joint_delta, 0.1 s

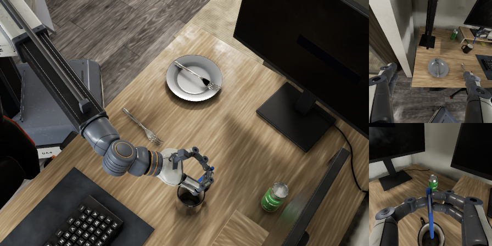R joints 60 86 255 63 -56 8, 610 -776 231, 90 -9 -42, -7 -100 7, 4, tips 0 -13 129, 12 9 130, -12 9 130. L joints -13 112 62 32 -72 59, 600 -80 403, 46 -62 -64, -73 -67 12, 126, tips 0 75 145, 12 -74 147, -12 -74 147. Torso joints 621. Camera 430 -1138 1182, 12 47 -87, 99 -15 6

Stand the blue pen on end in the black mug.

R497485500541544512496t500505498i500497498m500497498
